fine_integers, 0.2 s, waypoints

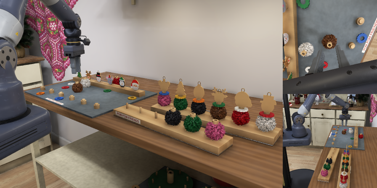R 543 114 116, -1 0 -100, -98 -18 1, 30. Base. Camera -386 -686 348, 86 42 -29, 43 -90 -3
54280,11377,11637,24071,-20057,-177,3042,0,0,0

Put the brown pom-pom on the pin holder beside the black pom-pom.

54438,11739,11441,24012,-20112,-95,3042,27,2,2
